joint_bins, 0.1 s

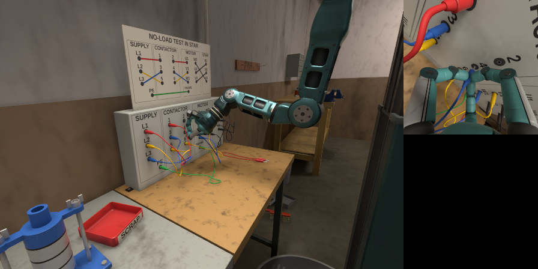R joints 3 0 105 36 -72 43, 561 37 163, 85 -5 -52, 19 -90 40, 7, tips 0 -14 136, 7 4 134, -12 7 136. Torso joints 743. Base. Camera 47 667 381, 56 -79 -27, -82 -57 -4

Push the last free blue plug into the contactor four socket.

128 129 126 128 128 128 0 128 127 128 130 129 129 127 128 129 128 128 128 128
